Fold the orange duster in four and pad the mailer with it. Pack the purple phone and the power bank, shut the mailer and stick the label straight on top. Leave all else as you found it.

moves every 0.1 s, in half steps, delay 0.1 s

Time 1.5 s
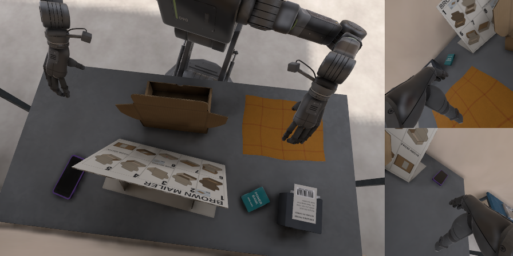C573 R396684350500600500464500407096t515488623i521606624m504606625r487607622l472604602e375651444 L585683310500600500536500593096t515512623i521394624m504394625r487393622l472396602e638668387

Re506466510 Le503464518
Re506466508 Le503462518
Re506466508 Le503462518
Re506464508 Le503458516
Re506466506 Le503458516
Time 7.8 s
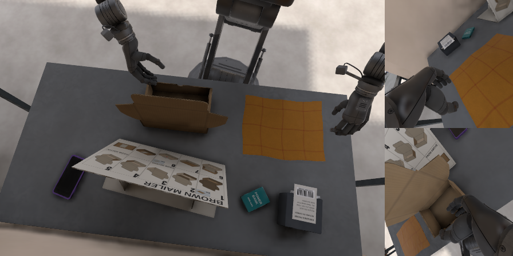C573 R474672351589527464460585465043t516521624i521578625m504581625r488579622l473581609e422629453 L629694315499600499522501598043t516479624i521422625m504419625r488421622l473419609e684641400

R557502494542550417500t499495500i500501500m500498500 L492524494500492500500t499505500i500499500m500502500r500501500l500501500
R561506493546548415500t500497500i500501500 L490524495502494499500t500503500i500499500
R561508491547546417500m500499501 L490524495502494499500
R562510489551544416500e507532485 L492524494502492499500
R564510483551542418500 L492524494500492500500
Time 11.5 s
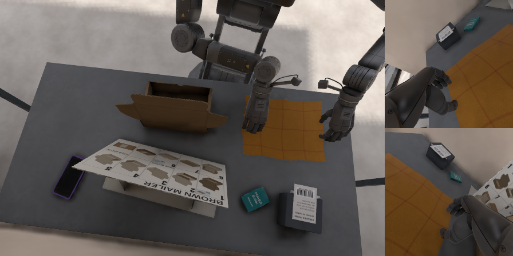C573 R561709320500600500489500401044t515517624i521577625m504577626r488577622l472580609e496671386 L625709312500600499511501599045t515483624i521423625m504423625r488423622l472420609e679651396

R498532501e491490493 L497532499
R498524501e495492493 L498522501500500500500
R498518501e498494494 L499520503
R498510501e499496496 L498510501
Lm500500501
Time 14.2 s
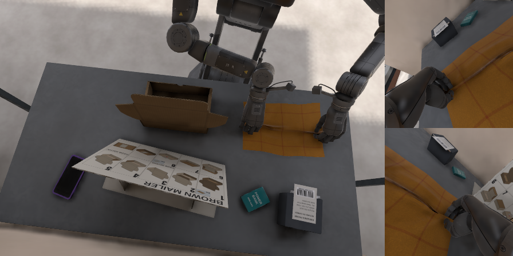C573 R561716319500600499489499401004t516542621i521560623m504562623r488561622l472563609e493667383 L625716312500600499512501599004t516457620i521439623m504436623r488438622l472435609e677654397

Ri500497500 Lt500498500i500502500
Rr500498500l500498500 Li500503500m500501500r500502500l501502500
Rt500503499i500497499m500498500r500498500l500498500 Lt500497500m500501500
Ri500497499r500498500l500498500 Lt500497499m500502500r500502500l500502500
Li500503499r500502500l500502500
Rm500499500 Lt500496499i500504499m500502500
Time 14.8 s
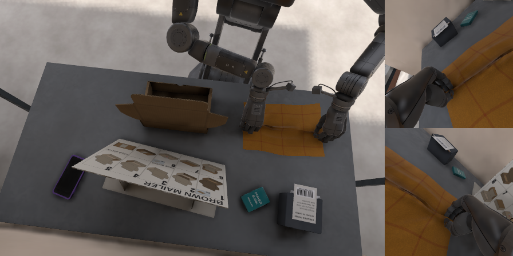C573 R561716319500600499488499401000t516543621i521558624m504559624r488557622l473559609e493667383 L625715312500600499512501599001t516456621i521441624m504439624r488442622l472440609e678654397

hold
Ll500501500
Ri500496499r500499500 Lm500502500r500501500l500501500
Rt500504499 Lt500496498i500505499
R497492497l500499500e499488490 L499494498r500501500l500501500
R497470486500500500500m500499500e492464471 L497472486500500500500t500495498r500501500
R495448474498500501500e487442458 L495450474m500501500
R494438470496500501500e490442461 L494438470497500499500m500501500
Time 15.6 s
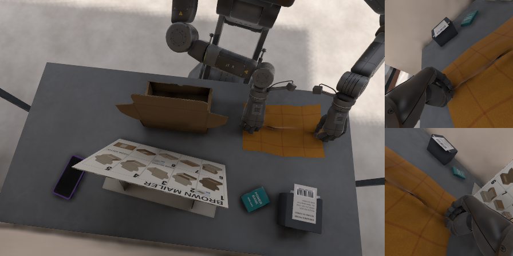C573 R561712318500600499488499401000t516543621i521558624m504558624r488556622l472558609e492661378 L625712310500600499512501599000t516456621i521442624m504441624r488443622l472442609e678652394

R493438469i499496499m500499500r500499500e496454470 L494436470497500499500i499505499r500501500l500501500
R494440466497500499500e497450469 L492436465
R493438458t500504499l500499500e501444468 L493436456498500501500m500501499
R493436450i500495499m500499500e506440468 L492436448t501494498i500505498
R491438444e510434469 L491440446m500501500
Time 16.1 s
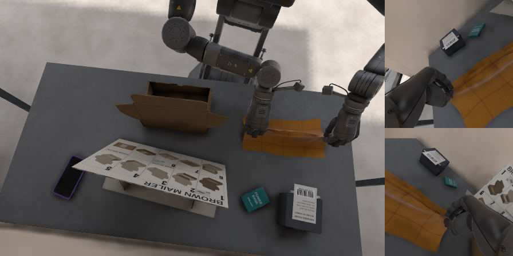C573 R559697308500600497488497401000t516543622i520558624m504557624r488555622l472557609e491648370 L624697301500600497512503599000t516456622i520442625m504442624r488445622l472443609e679646384

R490438442t500505498m500498500r500499500l500499500e513438472 L491440444
R493454462498500501500t500506498i500494499e511460483 L493454462498500501500
R499482496496500501500l500499500e503492497 L498480494496500501500
R501506527494500500500m500498499r500499500l500499500e491510505 L501506527494500500500i500506498r500501500l500501500
R503524550492500501500t501507498i499494498r500498500l500499500 L505524549492500501500
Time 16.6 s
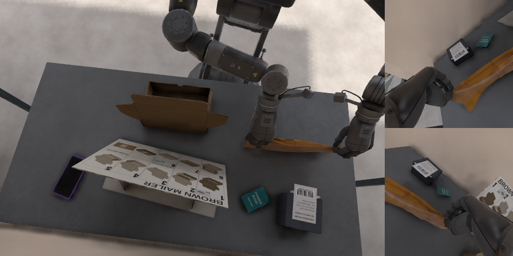C573 R558687299499600496488495401000t516543622i521557625m504556624r488554622l472556609e492640367 L623687292499600496512504599000t516455622i521442625m504442624r488445622l472443609e678645380

R505534562492500501500l500499500 L504534560490500501500
R507538566490500501500m500498500 L506538564490500501500
R508538563488500502500t501508497l500499500e491546522 L506536564488500502500
R507536561488500502500m500497499e496550525 L508536563488500502500
R507538561487500500500i500493498r500499500e500562534 L507538561487500500500
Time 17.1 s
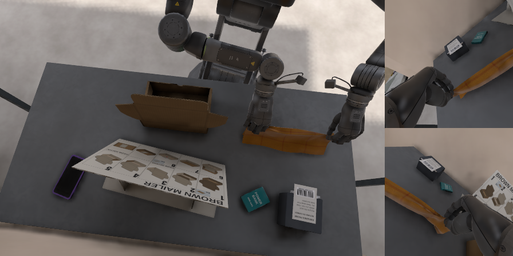C573 R560695313498599487489487401000t515543622i520557625m504556625r488552622l472555609e488648371 L624695305498599487512513598000t516455622i521442625m504442624r488445622l472444609e681647394

R507538561485500501500e504574545 L507538561485500501500
R507542561482500502500e505574549 L507540561484500502500
R507544561480500503500l500499500 L507542561482500502500
R506542557482500502500 L506542557482500502500
R505538549485500501500 L506538551484500502500
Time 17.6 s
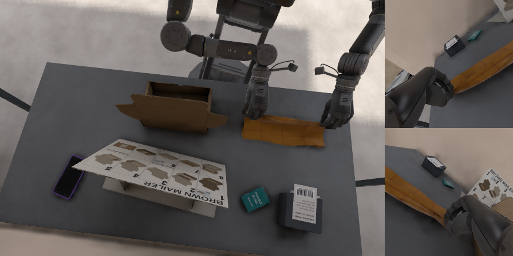C573 R562706329497596472489472405000t516543622i521557625m504555624r488552622l472554609e488666383 L626706321496596473511528595000t516455622i521442625m504442624r488445622l472444609e673658425

R503534544488500502500 L505536545487500500500
R504534541490500501500 L504534541490500501500
R503526531492500501500 L501526532492500501500
R501514515e506506504
hold
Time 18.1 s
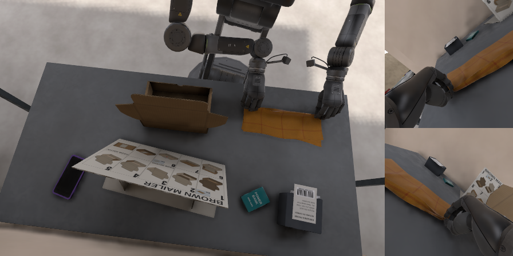C573 R563714339496593463489462408000t516543622i521557625m504555624r488552622l472553609e489671388 L627714331496593463511537592000t516455622i521442625m504442624r488445622l472444609e664661441

hold
R497500499 L497500499
hold
L498498501
R496500501 L497496499
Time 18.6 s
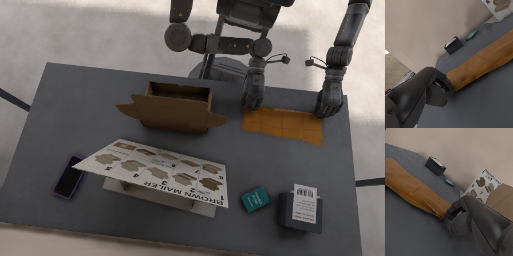C573 R563714339496593463489462408000t516543622i521557625m504555624r488552622l472553609e489671387 L627714331496593463511537592000t516455622i521442625m504442624r488445622l472444609e664661441

hold
hold
hold
R497498499t501506498i500495498m500499500r500502500l500502501 L497496499t500497499i499504499m500499500r500498500l500498501
Rt500493501i500505500m500508501r499510501l498509501 Lt499509502i500495500m500492501r499490501l499490501
R497496499t499479502i500516500m500518501r500520501l498519501 L497496499t499523503i500485501m500484501r500482500l500483501
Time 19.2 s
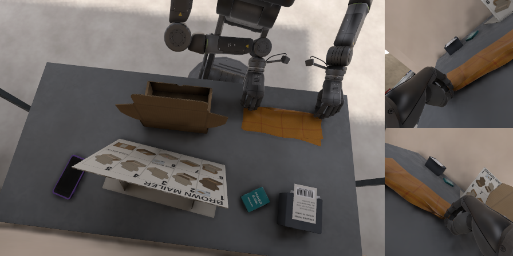C573 R563714339496593463489462408000t516543622i521557625m504556625r488553622l472555610e488671387 L627714331496593463511537592000t516456622i521442625m504442624r488444622l472442610e664661441

R497496499t499474502i500519500m500516500r500523500l500520500 L497496499t499527503i500482501m500484501r500481500l501481499
R497496499m500514500r500515499l502513500 Lm500489500l501487499
R498498501t500485501r500507499l502509499 L498496501t500512500r500494500
R498492507t500487500 L500492506t500510500
R500484513t500487500m500501500r500501500 L502484512t500510500l500499500
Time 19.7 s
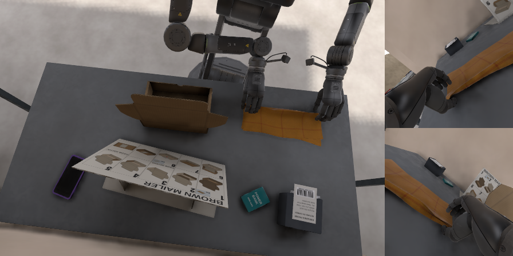C573 R563713339496593463489462408039t515522624i521576625m504577625r487576622l472577610e488670387 L627713331496593463511538592041t515480624i521424626m504424625r487424622l472421609e665660441

R498478513504500501500t500491500 L500476513504500499500
R500470511510500499500t500500501 L500470511510500499500t500499500e531466487
R499464503520500497500t500504500 L498460501520500497500e558450449
R499458496532500495500t500505500 L498456494532500495500t500496500
R497454492538500495500 L497454491538500495500t500498500e569438401
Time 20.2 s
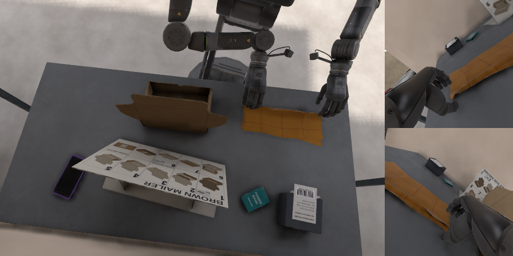C573 R563706342497596472489472405047t515514624i521577625m504577625r487577622l472579609e488669385 L628706334497596472511528595046t515485624i521424626m504423625r487423622l472421609e675651433

R497456492538500495500t500502500 L495458493538500495500e546456414
R497470497525500498500 L495470498525500498500e520480448
L496486501510500499500
hold
L498498501
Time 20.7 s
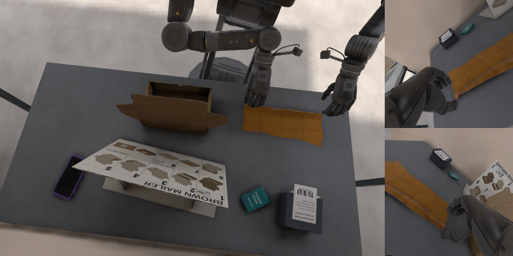C573 R563699342499600493488493401045t515517624i521577625m504577625r487577622l472579609e489666383 L628699334499600493512507599045t515484624i521424626m504423625r487423622l472421609e681645422

hold
hold
hold
R499500496 L497500497
hold
hold
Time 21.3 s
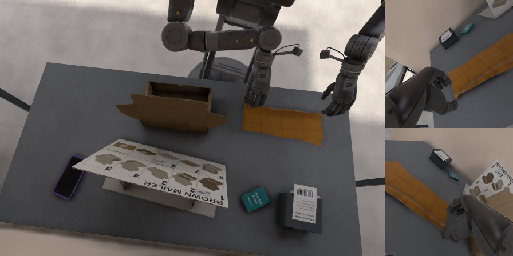C573 R563700341499600493488493401045t515517624i521577625m504577625r487577622l472579609e489666383 L628699334499600493512507599045t515484624i521424626m504423625r487423622l472421609e681645421

hold
R451486500508494497500t500497500i500503500m500503500r500504500l500503500e448486504 L488498490511510507500e505498477
R403474501515486495500t500491500i500509500m500509500r500509500l500509500e397476516 L476498481521520516500e512486451
R375468500517482494500t500486500i500514500m500514500r500514500l501511499e370468529 L468496477522526520500e515480441
R371470502515482495500t500483500i500517500m500516500r500516500l501511497e374464539 L469498479520528520500e512480445
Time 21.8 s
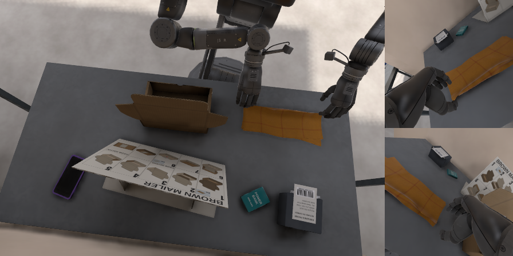C573 R548696342501600501496501400061t515509624i521585625m504585625r487586622l472588609e472662385 L624699331490599504522498597045t515484624i521424626m504423625r487423622l472421609e683643414

R374472505513484495500t500485500i500513500m500515500r500514500l500512495e382460549 L473500484517530517500e512476449
R377476506513484495500t500490500i500509500r500510500e387458559 L474502488512532517500
R377478506511482496500l500505498e395454568 L476502492504534516500
R375482507511482496500e401454578 L475504494495536515500
R374486509509484495500e411452585 L474504499490536514500
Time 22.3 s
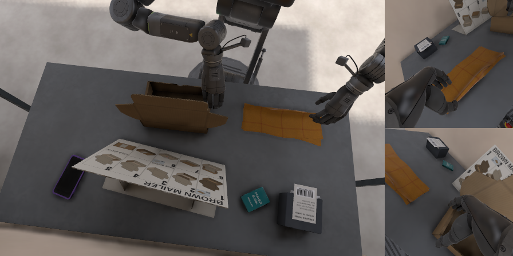C573 R520690343504599510510510401092t515493624i521600625m504600625r487601622l472600605e449654397 L618700329480597516547495588045t515484624i521424626m504423625r487423622l472421609e685638404

R374488509506484494500e422450590 L474504499486536514500
R374490511502484495500l500501500e432450590 L476506498483536511500
R372492512501484496500 L476506498481536511500
R375498513501484496500 L473506497482536509500
R373500514501484496500 L473506497482536509500
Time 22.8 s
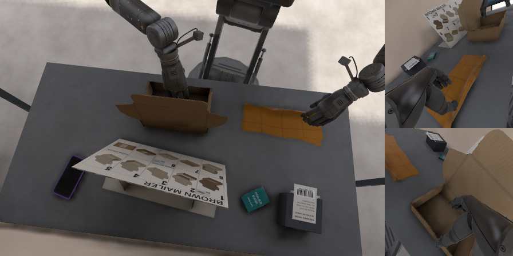C573 R486688346507599515526513404092t515493624i521600625m504600625r487601622l473599605e427639423 L611702328474596509574514566045t515484624i521424626m504423625r487423622l472421609e685638399

R374504515499482496500 L471506496483538506500
R374506517495484498500 L470504494486538503500
R379508518495484498500 L469504492487538498500
R375510519493484498500 L469504492488540496500
R378512520494486500500 L467504491490538495500
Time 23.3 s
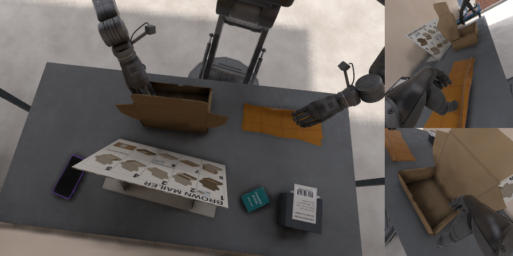C573 R455689349508599513539509408092t515493624i521600625m504600625r487601622l473599605e422632440 L604703326475597505591521536045t515484624i521424626m504423625r487423622l472421609e681645391

R378514522492486503500 L469504490493538492500
R379516524491486503500 L469504490492538488500
R380516526491488503500 L469504490490538484500
R379516529489488504500e500496511 L469504490492536484500
R381516530489488506500e499496504 L471502491491534482500
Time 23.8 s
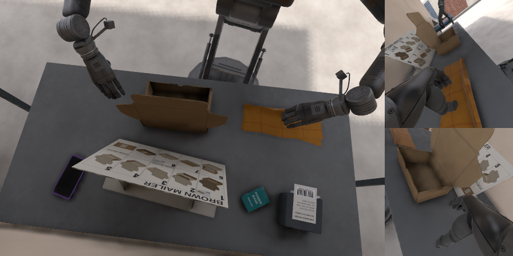C573 R427693354505600506548503412092t515493624i521600625m504600625r487601622l473599605e422630445 L597705324486599505599514506045t515484624i521424626m504423625r487423622l472421609e675650381

R382516532489490506500 L473502490491534482500
R390514531489490506500 L478504493489534483500
R431508521 L487500494494522489500
R472502510497496503500
hold
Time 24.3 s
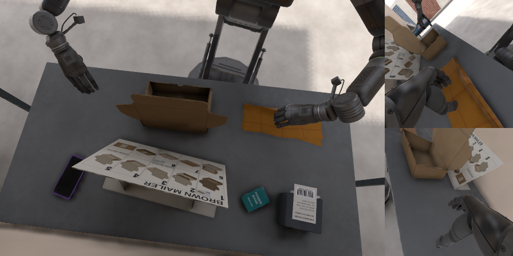C573 R402697360502600498554498416092t515493624i521600625m504600625r487601622l473599605e422632445 L592705322500600500598500481045t515484624i521424626m504423625r487423622l472421609e667655370

R504496501501500502500 L503500501
hold
hold
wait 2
L503498503
R503496501
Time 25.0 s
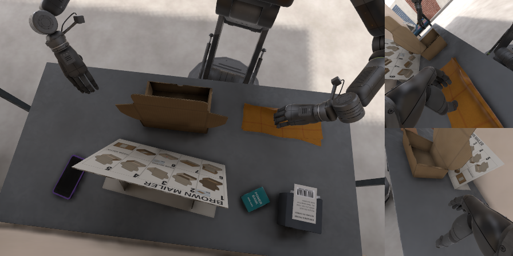C573 R403696360501600499554498416092t515493624i521600625m504600625r487601622l473599605e422632445 L592706322500600500598500481045t515484624i521424626m504423625r487423622l472421609e667655370

hold
hold
L502500499
hold
L500512500
L499534503
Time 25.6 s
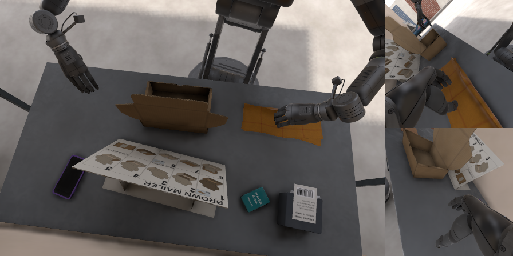C573 R403696361501600499554498416092t515493624i521600625m504600625r487601622l473599605e422631445 L592706322500600500598500481045t515484624i521424626m504423625r487423622l472421609e667656371

L499546503
L499536503
L500524500
L500520500
L502516499
